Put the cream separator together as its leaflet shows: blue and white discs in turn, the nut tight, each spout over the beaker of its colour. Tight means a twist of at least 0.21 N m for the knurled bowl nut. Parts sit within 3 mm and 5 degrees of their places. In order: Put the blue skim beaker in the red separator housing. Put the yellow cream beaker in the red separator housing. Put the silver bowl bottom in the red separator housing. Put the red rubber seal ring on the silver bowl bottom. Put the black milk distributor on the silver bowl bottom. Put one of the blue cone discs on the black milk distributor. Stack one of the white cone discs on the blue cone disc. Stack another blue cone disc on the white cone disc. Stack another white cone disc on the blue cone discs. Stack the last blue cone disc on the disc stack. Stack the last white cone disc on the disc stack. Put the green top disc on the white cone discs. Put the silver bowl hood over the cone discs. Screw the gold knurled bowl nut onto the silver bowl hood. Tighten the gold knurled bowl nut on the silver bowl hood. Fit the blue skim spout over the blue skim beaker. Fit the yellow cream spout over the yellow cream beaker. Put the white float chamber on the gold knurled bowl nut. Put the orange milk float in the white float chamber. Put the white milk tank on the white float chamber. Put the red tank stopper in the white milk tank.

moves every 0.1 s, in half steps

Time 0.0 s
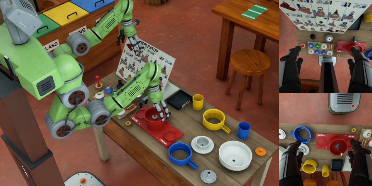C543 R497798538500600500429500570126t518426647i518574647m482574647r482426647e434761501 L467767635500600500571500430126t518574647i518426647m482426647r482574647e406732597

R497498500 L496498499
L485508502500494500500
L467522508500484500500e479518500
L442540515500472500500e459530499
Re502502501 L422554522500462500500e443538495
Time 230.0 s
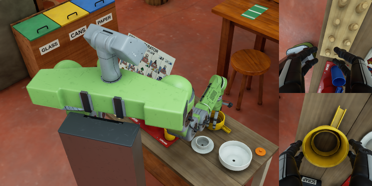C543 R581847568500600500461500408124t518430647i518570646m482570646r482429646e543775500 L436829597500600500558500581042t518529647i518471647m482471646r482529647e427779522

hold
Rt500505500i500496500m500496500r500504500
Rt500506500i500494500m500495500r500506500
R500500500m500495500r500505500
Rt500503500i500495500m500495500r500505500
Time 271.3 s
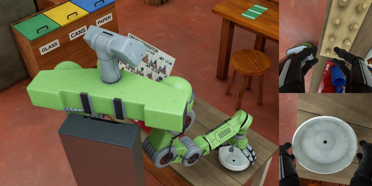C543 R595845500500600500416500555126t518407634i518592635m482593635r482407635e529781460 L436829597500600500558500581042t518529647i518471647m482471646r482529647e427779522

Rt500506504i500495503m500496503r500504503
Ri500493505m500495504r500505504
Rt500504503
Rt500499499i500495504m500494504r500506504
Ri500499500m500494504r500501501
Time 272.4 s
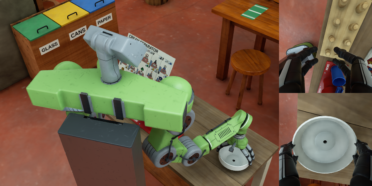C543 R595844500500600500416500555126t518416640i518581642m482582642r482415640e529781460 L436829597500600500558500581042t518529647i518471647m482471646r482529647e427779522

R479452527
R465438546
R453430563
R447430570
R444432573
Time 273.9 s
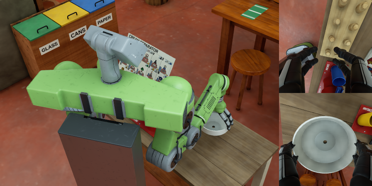C543 R572814532500600501416499554126t519416640i518581642m482582642r482415640e528766469 L436829597500600500558500581042t518529647i518471647m482471646r482529647e427779522

hold
B500504497
B499512491
B498522484
B497531477
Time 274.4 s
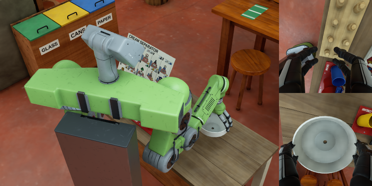C543 R570815529499600501418499557126t519416640i518581642m482582642r482415640e525766469 L436829599500600500561500580042t518529647i518471647m482471646r482529647e424779524

B497540471
R493496499498500499500 B496548465
B496554461
B496559457
R498498499t499521507m501463509r501539510 B496563453
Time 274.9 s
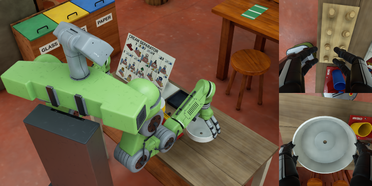C543 R554814521500600500426500567126t519416640i518581642m482582642r482415640e503766467 L430829608500600500571500571042t518529647i518471647m482471646r482529647e410779534

B496567450
B496569449
B496570449
B496569449
B496568450
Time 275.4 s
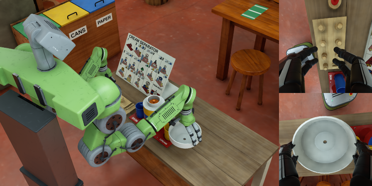C543 R531814514500600500439500579126t518416639i518581642m482581641r482416640e472766470 L426829622500600500582500557042t518529647i518471647m482471646r482529647e393779552

B496565452
B496560456
Ri501463509m501463509r501540511 B496554460
B496547465
B497541470
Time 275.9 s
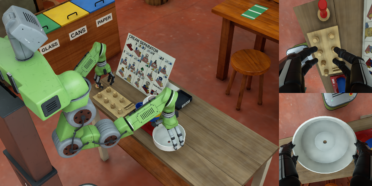C543 R514814511500600500451500587126t518416639i518581642m482581641r482415640e447766476 L424829632500600500589500545042t518529647i518471647m482471646r482529647e381779570

B497532476
B498523483
B499514490
hold
hold
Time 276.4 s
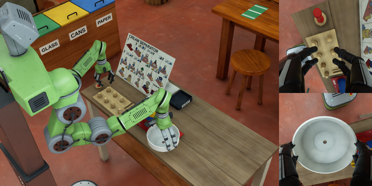C543 R507814511500600500455500589126t518416639i518581642m482581641r482415640e438766479 L424829637500600500592500540042t518529647i518471647m482471646r482529647e377779576

hold
hold
hold
hold
hold
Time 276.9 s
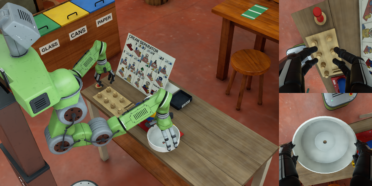C543 R507814510500600500455500589126t518416639i518581642m482581641r482415640e438766479 L424829636500600500592500540042t518529647i518471647m482471646r482529647e377779576

hold
hold
R498484499
R499466502e509494505
R502442515e519488511
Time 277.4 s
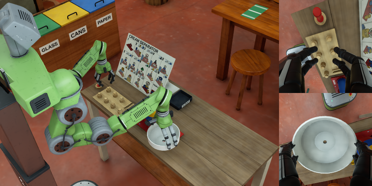C543 R507810511500600500455500589126t518416639i518581642m482581642r482415640e438765479 L424829636500600500592500540042t518529647i518471647m482471646r482529647e377779576

R508424533e533476523
R513418559t499520508i501464509m501463509r501541511e545460537
R514424578e546448545 Le502498501
R511436594
R504444602
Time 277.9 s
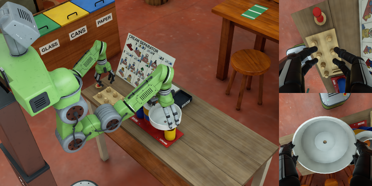C543 R510793526500600500455500590126t518415640i518581642m482581642r482415640e448755488 L424829636500600500592500540042t518529647i518471647m482471646r482529647e377779576

R493452605
R485458606
R473468607
R463476606
R453490594
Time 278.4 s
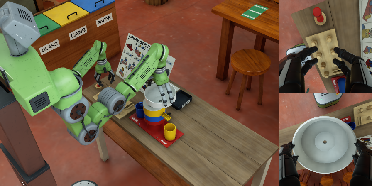C543 R506784554500600499455500590126t518415640i518581642m482581642r482415640e453744503 L424829636500600500592500540042t518529647i518471647m482471646r482529647e377779576

R449502580
R458516551
R475522526
R489518506i501465509m501463509r501542511
R496506499
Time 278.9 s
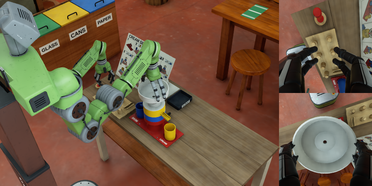C543 R498788567500600500455500589126t518415640i518581642m482581642r482415640e450746509 L424829636500600500592500540042t518529647i518471647m482471646r482529647e377779576

hold
hold
hold
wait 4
R500498494t499519507i501465509m501463509r501542511
Ri501465509m501463509r501542511
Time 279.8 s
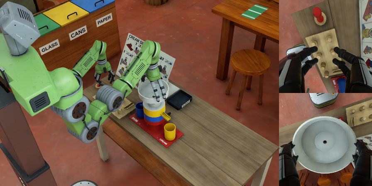C543 R498788566500600500455500589126t518415640i518581642m482581642r482415640e450746509 L424829636500600500592500540042t518529647i518471647m482471646r482529647e377779576

Ri501465509m501463509r501542511
Ri501465509m501462509r501543511
Ri501465509m501462509r501543511
Ri501465509m501462509r501543511
R497506500i501465509m501462509r501543511
R497514500i501465509m501462509r501543511
R497520500i501465509m501462509r501543511
R498516499i501465509m501462509r501543511
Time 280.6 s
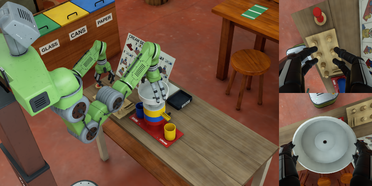C543 R497791567500600500455500589126t518416640i518581642m482581642r482416640e450748509 L424829636500600500592500540042t518529647i518471647m482471646r482529647e377779576

Ri501465509m501462509r501543511
Ri501465509m501462509r501543511
Ri501465509m501462509r501543511
R497498497i501465509m501462509r501543511
Rt499514505i501474508m501472508r501532510 L497498500t500497500i500503500m500502500r500497500
R498500499t500505502i500492504m500491504r500510505 L488494511t500495500i500505500m500505500r500495500
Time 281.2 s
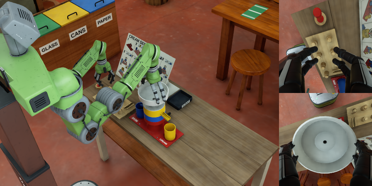C543 R497792567500600500455500589126t518415639i518581642m482581641r482415640e449749509 L424829636500600500592500540041t518528647i518471647m482472646r482528647e377779576

Rt500499500i500501500m500501500r500499500 L476490527500498500500t500495500r500495500
R498500499t500499499i500501499m500501499r500499499 L462484547500496500500t500499500i500501500m500501500r500498500
Rt500499499i500501499m500501499r500499499 L452484559500494500500t500491497i500513496m500512496r500487496
Rt500498499i500501499m500501499r500499499 L450486560500494500500t500499500i500502500m500502500r500499500
Rt500495496i500506496m500506496r500495497 L457490553502494501500t500494499i500509498m500509498r500491498
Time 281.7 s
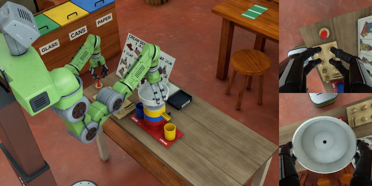C543 R497792567500600500455500589126t518412637i518585640m482585640r482412638e450749509 L414826650500600499590500544024t518521645i518481645m482481645r482519645e375776583

Rt500489490i500514491m500514491r500487491 L469498539t500503502i500495502m500496502r500505502
Rt500488490i500517490m500516490r500486491 L479504524r500504501
R501498496m500512492 L488504511
R501494496m500506496 L496500502501500498500
R509478492500504500500i500501499
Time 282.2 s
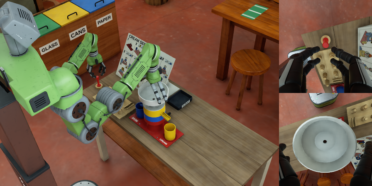C543 R498792567500600500455500590126t518400627i518603629m482601629r482397628e450748509 L410827655500600500589500545029t518522647i518477647m482478646r482522646e374775587

R523462483500508500500r500501500
R547458461500518500500
R567466442500524500500
R572480420500528500500
R567490407500530500500r500497498e527500466
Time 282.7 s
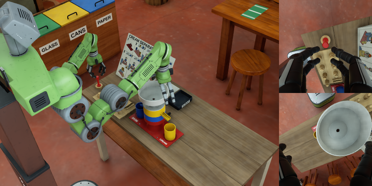C543 R512784554500600500473500596126t518400627i518602629m482602629r482401631e455742505 L410827655500600500589500545029t518523647i518477647m482478646r482523646e374775587

R554502398500530500500
R542506394498526499500
R531514389498524499500
R521518388498524499500
R509524389500524500500e487536451 Le503496503
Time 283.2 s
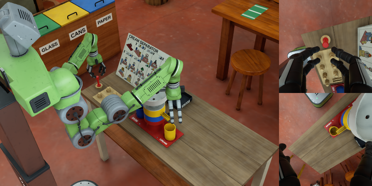C543 R521787527500600501496499600126t518400627i518602629m482602629r482398628e456746492 L410827654500600500589500545029t518523647i518477647m482478646r482523646e374775587

R499530388499522502500e481542452
R490538390497522500500
R483544395497520500500
R476554402499520502500
R470564413499518502500
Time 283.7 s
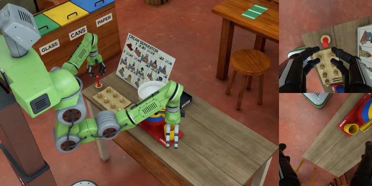C543 R518797502500600501513499599126t518400627i518602629m482602629r482398628e448756480 L410827654500600500589500545029t518523647i518477647m482478646r482523646e374775587

R473572431497514500500
R477574451497510500500
R485562471
R493546486500502500500
R498524496
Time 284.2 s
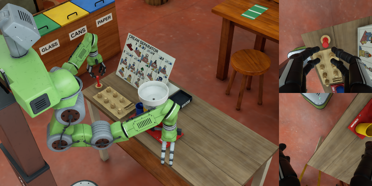C543 R514814491500600500521500598126t518400627i518602629m482602629r482398628e440767475 L410827654500600500589500545029t518523647i518477647m482478646r482523646e374775587

hold
hold
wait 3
L500498497
R497498500
hold
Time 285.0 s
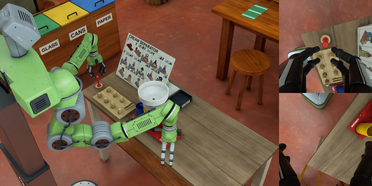C543 R514814491500600500521500598126t518400627i518602629m482602629r482398628e440767475 L410827654500600500589500545029t518523647i518477647m482478646r482523646e374775587

hold
hold
L498516499e500492500
L498532499500498500500
L498540499
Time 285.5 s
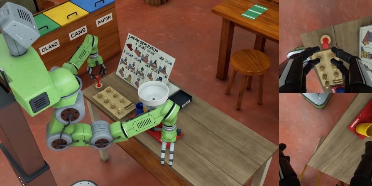C543 R514814491500600500521500598126t518400627i518602629m482602629r482398628e440767475 L410831654500600500589500546030t518523647i518477647m482478646r482523646e374774587

L498538499
L498528499
L498518499
hold
L498502499
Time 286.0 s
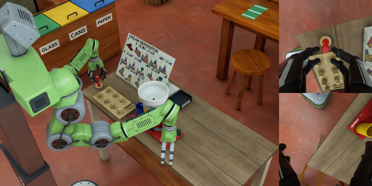C543 R514814491500600500521500598126t518400627i518602629m482602629r482398628e440767475 L410837654500600500589500546030t518523647i518477647m482478646r482523646e374777586

hold
hold
L497498500t500496500i500503500m500503500r500498500
Lt500494500i500505500m500505500r500495500
L497500500t500494500i500505500
Lt500495500i500505500m500505500r500495500
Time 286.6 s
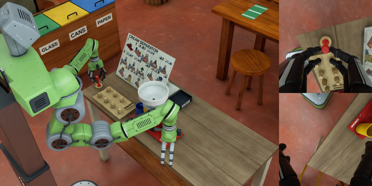C543 R514814491500600500521500598126t518400627i518602629m482602629r482398628e440767475 L410837655500600500589500546021t518517647i518481647m482481647r482519646e374777586

Lt500499500i500502500m500502500r500498500
L498498499t500487494i500518493m500517493r500483493
Lt500476487i500533482m500531483r500469483
L498496499t500474486i500536480m500531482r500469482
L498486499t500477489i500534482m500520489r500480489
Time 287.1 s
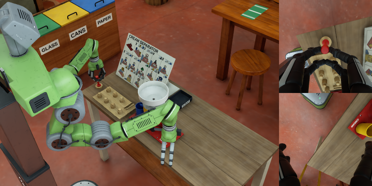C543 R514814491500600500521500598126t518400627i518602629m482602629r482398628e440767475 L410837655500600500589500546015t518514646i518483646m482495641r482505641e374777586

L500472497t500479490i500532484m500518491r500482491
L512456489t500480491i500530485m500516492r500484492
L525444477t500481491i500528486m500515492r500485492
L544432462499500502500t500482492i500527488m500513493r500487493
L557424449t500483493i500525489m500512494r500488494
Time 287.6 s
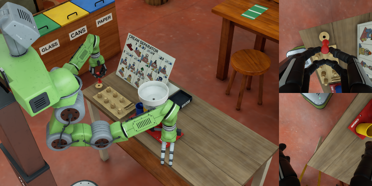C543 R514814491500600500521500598126t518400627i518602629m482602629r482398628e440767475 L415826651500600500589500546016t518514646i518483646m482495642r482505642e376774585

L567424442t500484494i500524490m500511495r500489495
L568426440i500523490m500510495r500490495
L569428438t500485494i500522491m500509496r500491496
L569428436t500487494i500519492m500506497r500494497
L569432433t500489496i500516494m500503499r500497499
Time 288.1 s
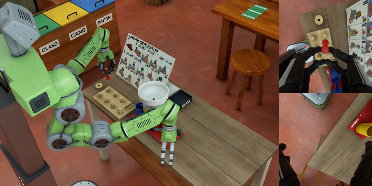C543 R514814491500600500521500598126t518400627i518602629m482602629r482398628e440767475 L432807636500600500589500546016t518515647i518483646m482494643r482506642e383766580

L569432433t500491496i500514495m500502499r500498499
R498500499 L569434433t500491497i500513496m500501500r500499500
L569434433t500492497i500512496m500501500r500499500
L569436430m500501500r500499500
L567436429500502500500i500511496m500500499r500501500
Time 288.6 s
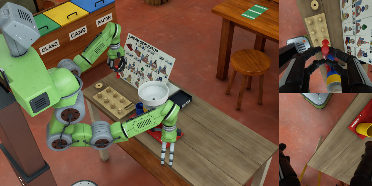C543 R514814491500600500521500598126t518400627i518602629m482602629r482398628e440767475 L451791618500600500589500546017t518515647i518482646m482493643r482507643e393755575

L567438426t500493497m500499500
L567440426i500510497
L567440426t500492497i500511496
L566442425t500490496i500514495m500503499r500496499
L564444423t500489496i500516494m500505498r500495498
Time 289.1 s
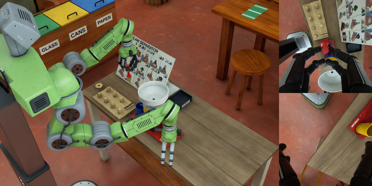C543 R514814491500600500521500598126t518400627i518602629m482602629r482398628e440767475 L469776600499600500589500545017t518515647i518482646m482493643r482508643e404740569

L565446422m500505498r500495498
Re502502501 L565448422i500515494r500497498e545432470
L565450419t500490496i500514495m500502499r500498499
L567454417t500491496i500513495r500499499
L565466416t500491497m500501500r500499500
